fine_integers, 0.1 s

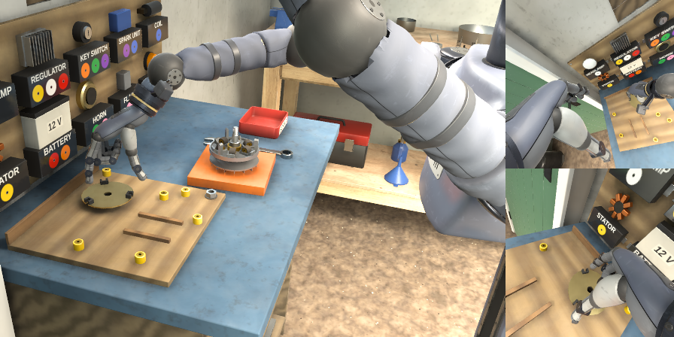R 709 48 78, -9 24 -97, 91 42 3, 57, tips 15 -3 124, 15 95 126, 6 44 74, -10 40 66, -21 39 60. L 580 119 443, 0 0 -100, -100 -9 0, 96, tips 15 12 123, 21 -106 124, 4 -106 125, -13 -107 122, -28 -104 102. Base. Camera 331 877 570, 12 -88 -46, -98 -17 6
70940,4795,7833,-15690,-24750,-2330,5731,1495,-295,12428,1545,9494,12557,637,4379,7449,-1027,4016,6599,-2106,3906,5969,57990,11920,44313,23160,-21183,-4,9600,1507,1198,12309,2111,-10565,12424,396,-10618,12530,-1255,-10691,12154,-2815,-10437,10222,0,0,0

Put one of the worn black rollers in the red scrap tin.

70878,4684,11212,-15687,-24751,-2332,4637,1491,237,12407,1545,8394,12557,640,4378,7437,-1084,4055,6676,-2064,3902,5934,57947,11920,44334,23162,-21185,0,9600,1504,1196,12309,2112,-10564,12424,395,-10617,12530,-1257,-10692,12154,-2816,-10436,10223,-3,0,-2
